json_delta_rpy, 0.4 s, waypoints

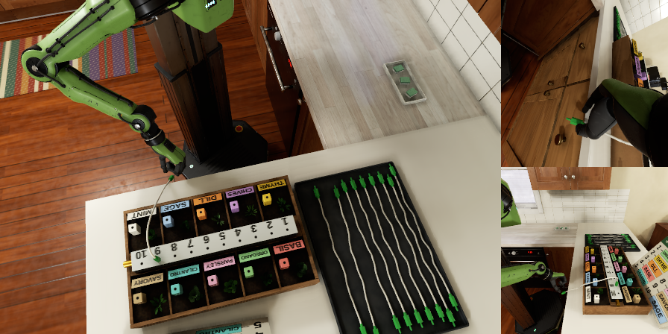R 231 -352 919, 10 -45 -89, 81 55 -19, 14, tips 15 26 124, 15 68 125, 6 43 74, -10 40 66. Base. Camera 778 -454 1934, -33 28 -90, 68 74 -2

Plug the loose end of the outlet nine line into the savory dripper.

{"arm": {"position": {"x": 5.7, "y": -11.7, "z": -18.2}, "rotation": {"roll": -2.2, "pitch": -0.6, "yaw": -2.4}, "grip": 0.10, "thumb": {"thumb_x": 0.5, "thumb_y": 3.8, "thumb_z": -0.1}, "index": {"index_x": 0.0, "index_y": -4.2, "index_z": -0.3}, "middle": {"middle_x": 0.1, "middle_y": 0.1, "middle_z": -0.2}, "ring": {"ring_x": 0.0, "ring_y": 0.7, "ring_z": -0.1}}}
